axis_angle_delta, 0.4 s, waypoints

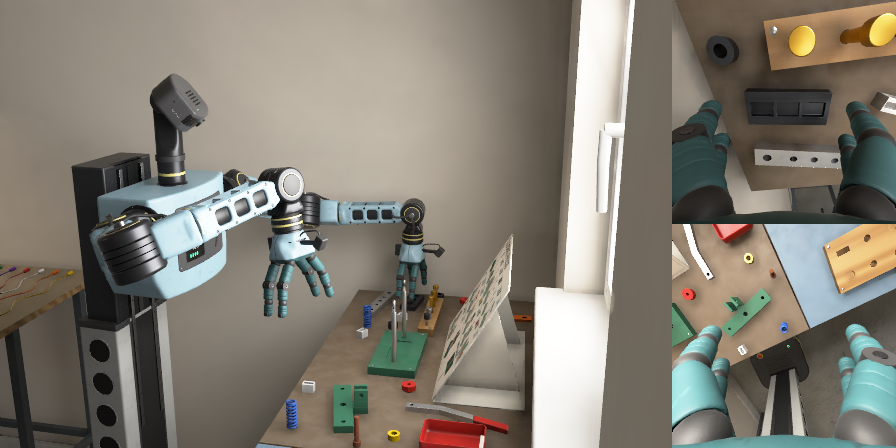R 441 -199 1062, 16 -6 -98, -34 -94 0, 112, tips 19 -66 131, 19 66 131, -19 66 131, -19 -66 131. L 466 548 831, -1 -1 -100, -3 -100 1, 112, tips 19 66 131, 19 -66 131, -19 -66 131, -19 66 131. Base. Camera 987 -1453 1581, -34 90 -26, 94 34 -2

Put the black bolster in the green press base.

right position: 0.0 0.0 0.0; thumb: 0.0 0.0 0.0; index: 0.0 0.0 0.0; middle: 0.0 0.0 0.0; ring: 0.0 0.0 0.0
left position: 0.5 -0.6 -3.3; rotation: 0.06 -0.71 -0.70 0.7; index: 0.0 0.0 0.0; middle: 0.0 0.0 0.0; ring: 0.0 0.0 0.0
base: 0.0 0.0 0.0
